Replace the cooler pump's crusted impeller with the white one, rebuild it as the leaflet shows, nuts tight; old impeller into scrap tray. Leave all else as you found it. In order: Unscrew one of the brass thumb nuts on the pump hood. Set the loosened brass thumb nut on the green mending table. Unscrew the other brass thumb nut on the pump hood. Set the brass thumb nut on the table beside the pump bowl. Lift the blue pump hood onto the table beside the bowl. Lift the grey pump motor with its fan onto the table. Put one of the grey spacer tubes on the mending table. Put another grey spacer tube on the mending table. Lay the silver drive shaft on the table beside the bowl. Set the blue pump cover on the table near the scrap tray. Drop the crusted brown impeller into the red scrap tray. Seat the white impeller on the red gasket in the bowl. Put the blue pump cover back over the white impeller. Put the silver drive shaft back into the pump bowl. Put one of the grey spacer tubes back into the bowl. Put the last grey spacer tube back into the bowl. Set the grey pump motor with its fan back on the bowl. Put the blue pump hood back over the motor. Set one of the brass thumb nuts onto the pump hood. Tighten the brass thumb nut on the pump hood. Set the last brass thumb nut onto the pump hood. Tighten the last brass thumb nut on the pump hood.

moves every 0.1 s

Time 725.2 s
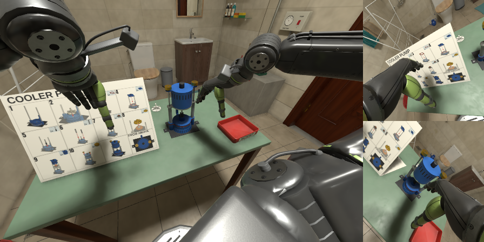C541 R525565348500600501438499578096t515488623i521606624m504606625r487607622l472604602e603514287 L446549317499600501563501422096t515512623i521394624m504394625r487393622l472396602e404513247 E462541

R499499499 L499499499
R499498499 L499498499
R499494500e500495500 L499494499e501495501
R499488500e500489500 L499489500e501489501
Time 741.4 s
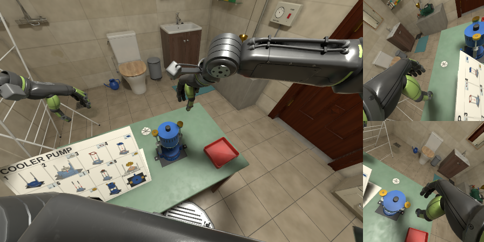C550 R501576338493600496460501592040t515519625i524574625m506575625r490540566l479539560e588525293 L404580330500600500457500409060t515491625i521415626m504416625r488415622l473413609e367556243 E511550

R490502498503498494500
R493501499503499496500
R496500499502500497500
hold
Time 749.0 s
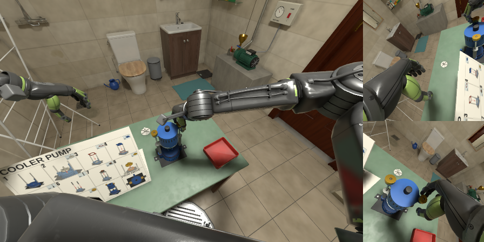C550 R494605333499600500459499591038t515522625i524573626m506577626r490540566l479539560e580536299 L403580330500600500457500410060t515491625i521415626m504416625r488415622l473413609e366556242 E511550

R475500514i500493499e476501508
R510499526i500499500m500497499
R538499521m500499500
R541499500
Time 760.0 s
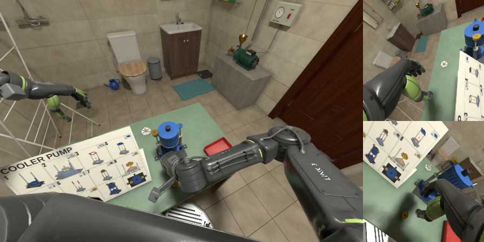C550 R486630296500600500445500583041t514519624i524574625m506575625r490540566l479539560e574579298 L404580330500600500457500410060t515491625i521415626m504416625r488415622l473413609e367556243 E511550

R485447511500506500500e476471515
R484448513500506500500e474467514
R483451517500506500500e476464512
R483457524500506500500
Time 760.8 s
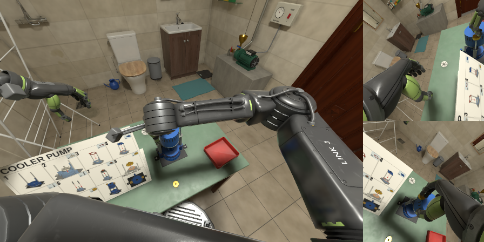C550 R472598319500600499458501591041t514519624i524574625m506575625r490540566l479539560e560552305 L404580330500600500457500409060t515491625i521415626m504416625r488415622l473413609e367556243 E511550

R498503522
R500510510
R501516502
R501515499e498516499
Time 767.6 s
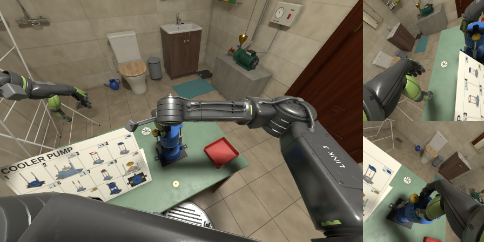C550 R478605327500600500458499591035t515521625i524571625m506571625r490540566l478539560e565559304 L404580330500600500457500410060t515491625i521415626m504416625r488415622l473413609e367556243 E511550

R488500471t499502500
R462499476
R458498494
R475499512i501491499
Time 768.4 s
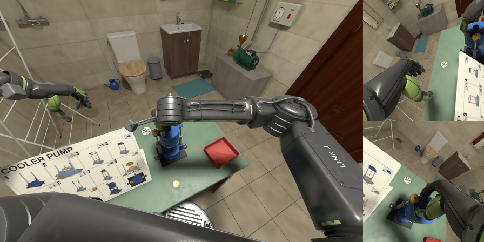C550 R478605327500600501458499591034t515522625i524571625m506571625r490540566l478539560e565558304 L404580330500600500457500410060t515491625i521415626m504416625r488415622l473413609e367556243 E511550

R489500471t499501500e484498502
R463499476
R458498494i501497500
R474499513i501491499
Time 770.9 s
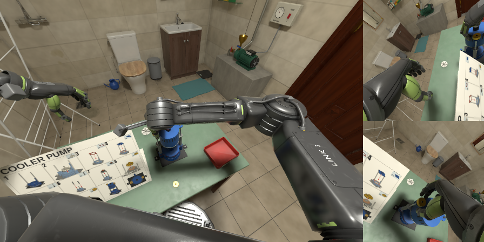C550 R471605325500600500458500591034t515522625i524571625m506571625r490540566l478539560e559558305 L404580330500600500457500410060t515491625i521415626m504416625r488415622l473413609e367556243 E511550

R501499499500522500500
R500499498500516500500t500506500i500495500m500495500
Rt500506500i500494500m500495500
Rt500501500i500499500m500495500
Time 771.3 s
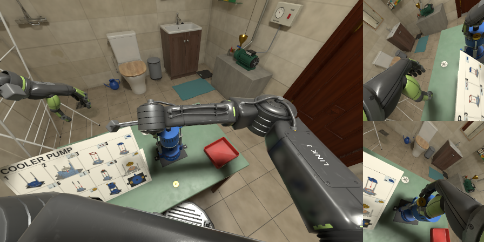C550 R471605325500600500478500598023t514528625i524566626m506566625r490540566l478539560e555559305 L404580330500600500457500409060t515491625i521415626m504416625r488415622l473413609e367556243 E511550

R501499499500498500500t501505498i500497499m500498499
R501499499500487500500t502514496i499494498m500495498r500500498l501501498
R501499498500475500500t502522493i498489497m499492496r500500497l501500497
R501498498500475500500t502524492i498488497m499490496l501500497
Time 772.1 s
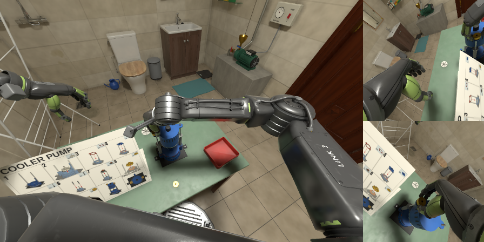C550 R471604325500600500437500577019t515530624i524565625m507564625r490540561l479539555e564558304 L404580330500600500457500410060t515491625i521415626m504416625r488415622l473413609e367556243 E511550

R500494499500487501500
R501489498500492501500r500501497l500501498
R502485499
R504485504
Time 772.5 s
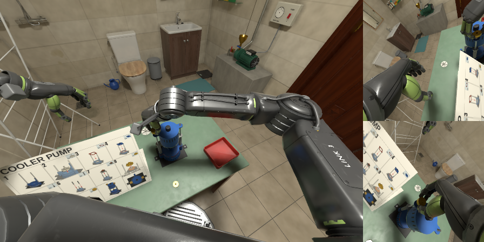C550 R471600325500600500427500569019t515530624i524565625m505564625r490541558l479540553e566556304 L404580330500600500457500409060t515491625i521415626m504416625r488415622l473413609e367556243 E511550

R509486512r500501498l500501498e503489500
R517488523500501500500
R526491532500502500500
R533498536r499501499l500501499
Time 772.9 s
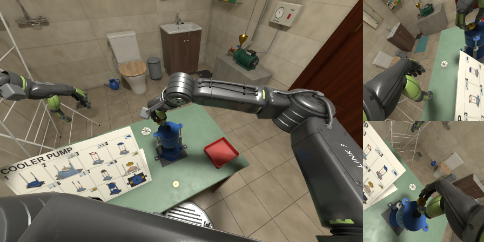C550 R478596335500600500428500570019t515530624i524565625m505564625r490541556l478541551e571554303 L404580330500600500458500409060t515491625i521415626m504416625r488415622l473413609e367556243 E511550

R537505535500502500500
R538514529501502501500
R538523522501502501500
R536532515500502500500e520517491
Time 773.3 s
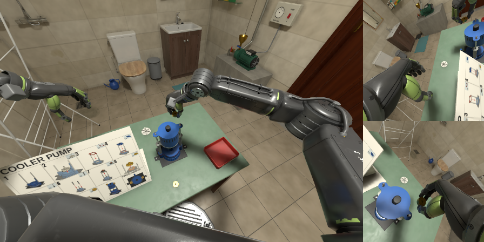C550 R494602348500600500430499572019t515530624i524565625m505564625r490542556l478542551e581558300 L404580330500600500457500410060t515491625i521415626m504416625r488415622l473413609e367556242 E511550

R533538509500503500500e519517490
R528543504
R524545500501502500500
R520547496500502500500
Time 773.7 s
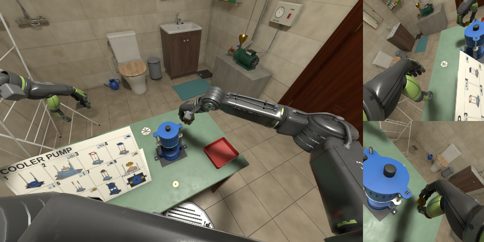C550 R506620351500600500433500574019t515530624i524565625m505564625r490542556l478542551e589567295 L404580330500600500457500410060t515491625i521415626m504416625r488415622l473413609e367556242 E511550

R518548494500503500500
R514549494
R512549494501502500500e501522491
R509548494501502500500
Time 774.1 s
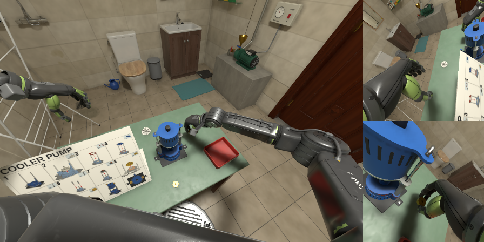C550 R512642349500600500435500576019t515530624i524565625m505564625r490542556l478542551e591578290 L404580330500600500457500410060t515491625i521415626m504416625r488415622l473413609e367556242 E511550

R506543495500502500500
R503535496
R501526498
R500517499
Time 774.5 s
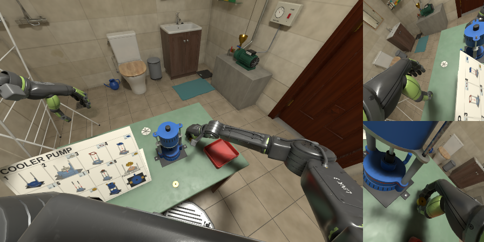C550 R514658348500600500436500577019t515530624i524565625m505564625r490542556l478542551e589587287 L404580330500600500457500409060t515491625i521415626m504416625r488415622l473413609e367556242 E511550

R501510499
R501504499
Rt501522492i498487496r500501500
hold
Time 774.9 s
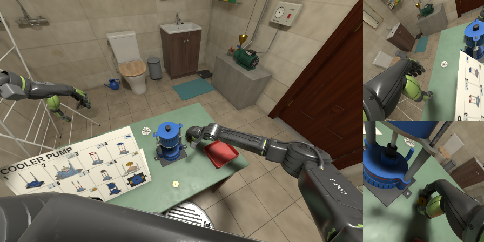C550 R514661348500600500436500577019t515530624i524565625m505564625r490542556l478542551e588588287 L404580330500600500457500409060t515491625i521415626m504416625r488415622l473413609e367556243 E511550

hold
hold
hold
R501499500
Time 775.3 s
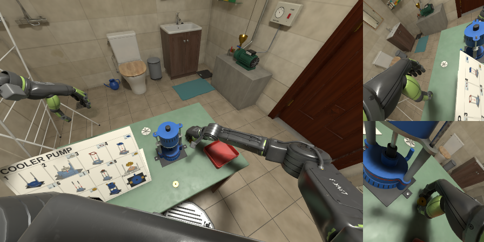C550 R514661348500600500436500577019t514530624i524565625m505564625r490543556l478542550e588588287 L404580330500600500457500410060t515491625i521415626m504416625r488415622l473413609e367556243 E511550

hold
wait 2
Rt501511497i499493498m500495498
Rt501500500i500499500m500499500
Rt500498500i500502500m500502500
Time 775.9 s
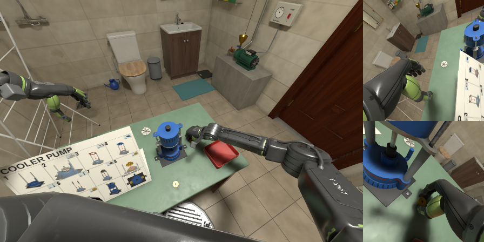C550 R514661348500600500436500577021t514529624i524565625m505565625r490543556l478542550e588588287 L404580330500600500457500409060t515491625i521415626m504416625r488415622l473413609e367556243 E511550

Rt500497500i500504500m500504500
R501499499t500490500i500511500m500511500r500499502l500499501
Rt500488500i500511500r500497503l501498505
Rt501492500i500506500r500498506l500499504
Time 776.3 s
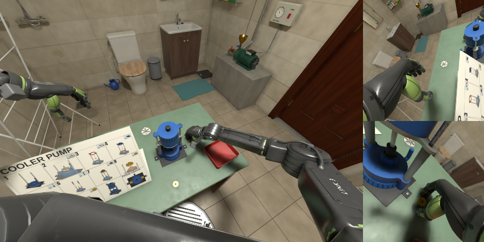C550 R514661348500600500436500577039t514520625i524575626m506574625r490541558l478541552e588588287 L404580330500600500457500410060t515491625i521415626m504416625r488415622l473413609e367556243 E511550

Rm501502500r500499504l501499506
Rt501500500
Rr500500502l501499504
Rr500500502
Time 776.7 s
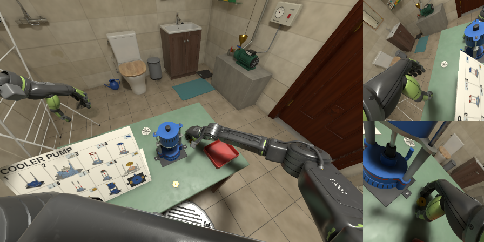C550 R514661348500600500436500577044t515517624i524576626m506576625r490540563l479539558e588588287 L404580330500600500457500410060t515491625i521415626m504416625r488415622l473413609e367556243 E511550

R501498499r500500502
Rr500500502
R500498499r500500502
R500493499r500500502
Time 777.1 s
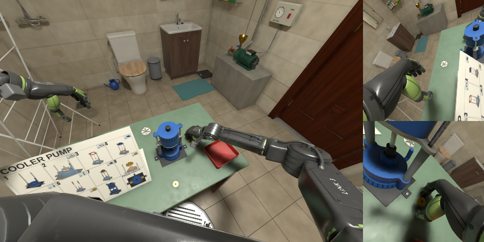C550 R514661348500600500436500577044t515517624i524576626m506576625r490540565l479539559e588588287 L404580330500600500457500409060t515491625i521415626m504416625r488415622l473413609e367556243 E511550

R500485499
R503474498
R506462497
R508453497e516474503
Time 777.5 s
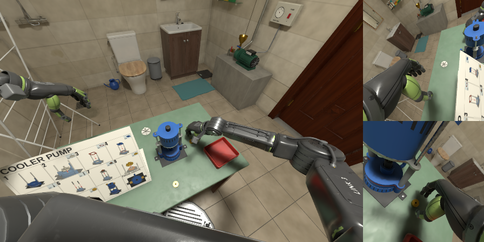C550 R515648347500600500436500577044t515517624i524576626m506576625r490540566l479539559e592583287 L404580330500600500457500410060t515491625i521415626m504416625r488415622l473413609e367556242 E511550

R507449496e515471504
R504448496e511472504
R499448496e506474505
R493448496e500474508
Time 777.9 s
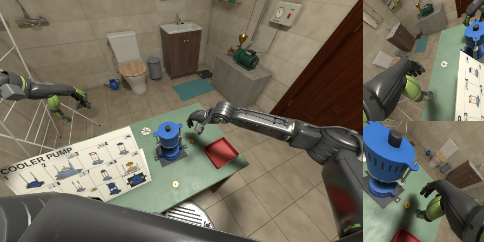C550 R516626346500600501437500577044t515517624i524576626m506576625r490540566l479539559e597571289 L404580330500600500457500410060t515491625i521415626m504416625r488415622l473413609e367556243 E511550

R487451494e495476510
R480453492500501500500e488477513
R474456490500504500500
R469460486500507500500
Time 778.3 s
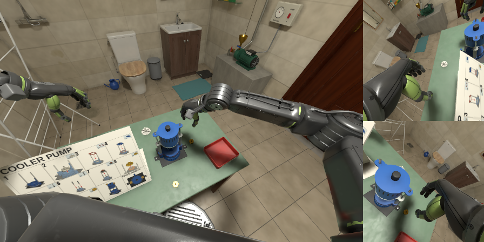C550 R506606343500600500440500580044t515517624i524576626m506576625r490540566l479539559e594561294 L404580330500600500457500409060t515491625i521415626m504416625r488415622l473413609e367556242 E511550

R465465483500510500500
R463472480500512500500
R463479478500512499500
R468488480500509500500
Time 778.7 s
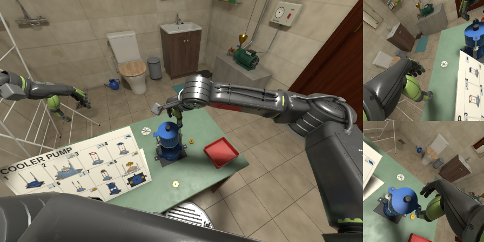C550 R490595335500600500454500589044t515517624i524576626m506576625r490540566l479539559e580555301 L404580330500600500457500409060t515491625i521415626m504416625r488415622l473413609e367556243 E511550

R476495484500507500500
R487502489500504500500
R496508495
R500509498
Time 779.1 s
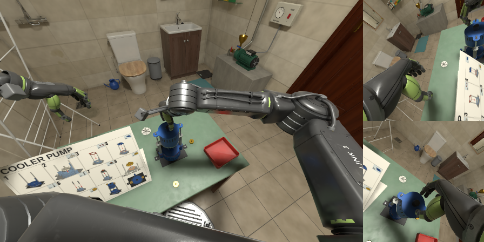C550 R485597331500600500458500591044t515517624i524576626m506576625r490540566l479539559e573555303 L404580330500600500457500409060t515491625i521415626m504416625r488415622l473413609e367556243 E511550

R501505499
Re497496501
Le500500499
Re500500500
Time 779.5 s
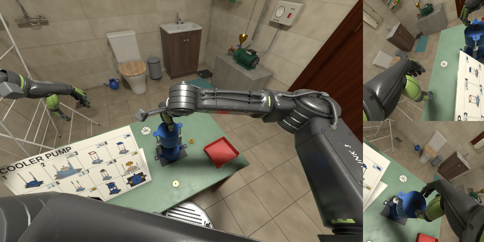C550 R485598331500600500458500591044t515517624i524576626m506576625r490540566l479539559e573554303 L404579330500600500457500409060t515491625i521415626m504416625r488415622l473413609e367557243 E511550

hold
hold
R501505500t500505500i500494500m500495500
R501512500
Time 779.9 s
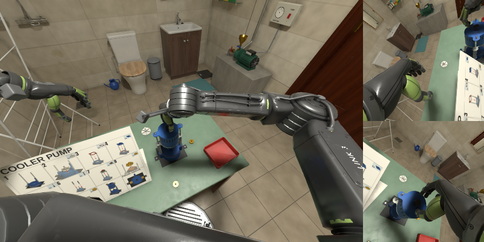C550 R485600332500600500458500591039t515519625i524573626m506574625r490540566l479539559e572556303 L404580330500600500457500410060t515491625i521415626m504416625r488415622l473413609e367556243 E511550

R501516499t500505500i500494500m500495500
R501515499t500504500i500494500m500495500
R501509499t500504500i500494500m500495500
R501502499t500504500i500494500m500495500
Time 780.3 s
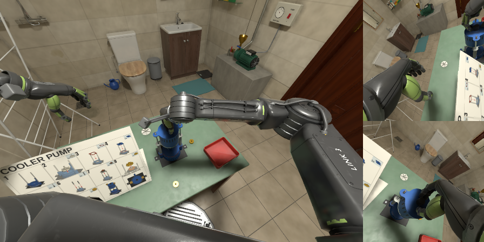C550 R485606332500600500458500591027t515525625i524566626m506567625r490540566l479539559e573559303 L404580330500600500457500409060t515491625i521415626m504416625r488415622l473413609e367556243 E511550

Rt500505500i499494500m500495500
Rt500505500i499494500m500495500
Rt500505500i500498500m500495500
Rt499505500i500499499m500495500
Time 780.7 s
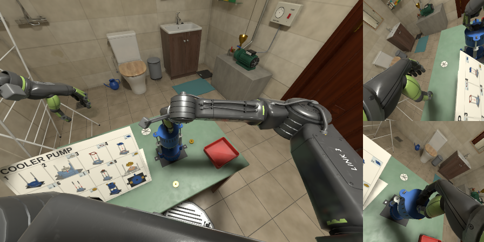C550 R485606332500600500458500591017t515530625i524563626m506561625r490540566l479539559e573559303 L404580330500600500457500410060t515491625i521415626m504416625r488415622l473413609e367556243 E511550

Rt499500500m500495500
Rm500495500
Rt500506498i499496499m500498499
Rt501517495i498491498m499494497r500500498l500500498
Rt502522492i498488496m499492495r500500497
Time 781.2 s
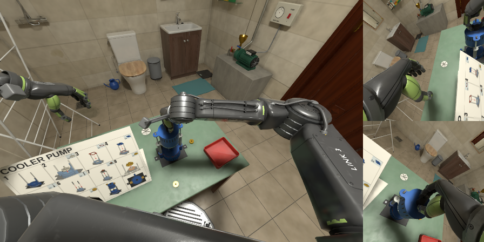C550 R485606332500600500458500591013t514532624i524562626m506558625r490540565l479539558e573559302 L404580330500600500457500410060t515491625i521415626m504416625r488415622l473413609e367556243 E511550

Rt502521493l501500497
Rt503519494m500492496r500500497
Rr500500497l501501498
R501497499i498488496l500500498
R501495499r500500497l500500498
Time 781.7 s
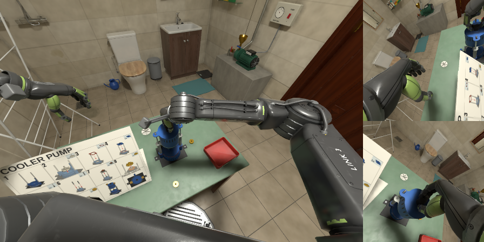C550 R485606332500600500458500591012t515533624i524562626m506558625r490540561l479540555e573559303 L404580330500600500457500409060t515491625i521415626m504416625r488415622l473413609e367556243 E511550

R501489498
R500482498r500501497l500501498
R500472499
R500465500e496478502
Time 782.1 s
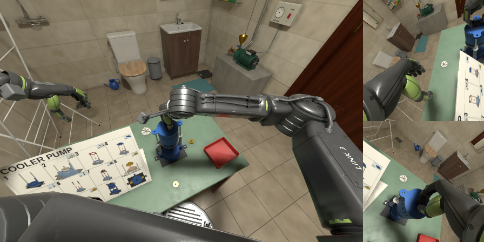C550 R485599331500600500458500591012t515533624i524562626m506558625r490541558l478540553e572556303 L404580330500600500457500410060t515491625i521415626m504416625r488415622l473413609e367556243 E511550

R498462506r500501498l500501498
R495464513t502522492i497487495m499492496
R495476522t503524491i497485495m499490496r500501499
R497487529t503527489i497484494m499489495r499502499
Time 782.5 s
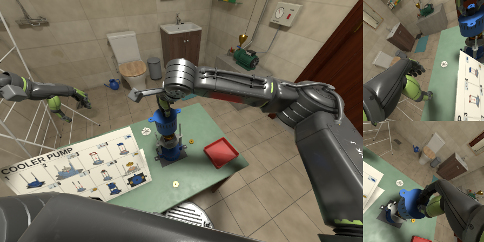C550 R483585338500600500458500591011t514533624i524562626m506557624r490542556l478541551e569548304 L404580330500600500457500410060t515491625i521415626m504416625r488415622l473413609e367556243 E511550

R503503534500502500500
R508515537500504501500m500491495
R513527536500506501500i497483493
R516535532501507500500e499516500
